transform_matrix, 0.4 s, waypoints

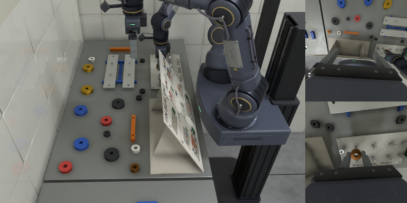R 332 -226 956, 0 -1 -100, -1 -100 1, 33. L 441 62 1230, 0 0 -100, 0 -100 0, 110. Base. Camera 405 976 1759, -2 -76 -65, -100 3 0
right matrix: 1.000 -0.009 0.000 0.332 -0.009 -1.000 -0.007 -0.226 0.000 0.007 -1.000 0.956; gripper: 0.033
left matrix: 1.000 0.000 -0.002 0.441 0.000 -1.000 0.001 0.062 -0.002 -0.001 -1.000 1.230; gripper: 0.110
base: 0.000 0.000 0.000

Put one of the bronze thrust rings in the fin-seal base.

right matrix: 1.000 -0.009 -0.002 0.330 -0.009 -1.000 -0.006 -0.226 -0.002 0.006 -1.000 0.934; gripper: 0.000
left matrix: 1.000 0.000 0.000 0.442 0.000 -1.000 0.002 0.061 0.000 -0.002 -1.000 1.230
